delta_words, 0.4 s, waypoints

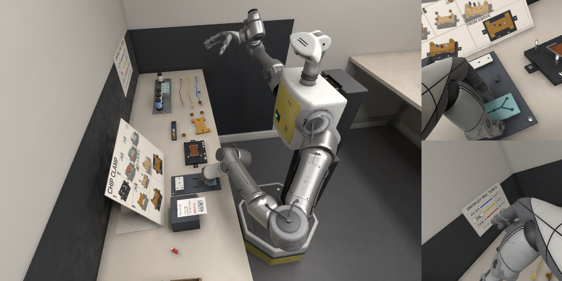R 3 455 1209, -74 44 -52, -60 -6 80, 104, tips 9 -10 133, 25 112 135, 7 113 135, -11 113 131. L -20 865 686, -4 96 27, 99 0 14, 21, tips 14 -22 134, 16 -71 135, 7 -47 76, -11 -44 67. Base. Camera 891, -2 67 74, 100 2 0

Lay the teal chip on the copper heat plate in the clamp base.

R right 1 near 1 tipaway 0 L left 9 up 46 away 21 tipnear 2 ccw 19 tipright 4 close 15t500494499i501505499m500500495r500499496 B500500500
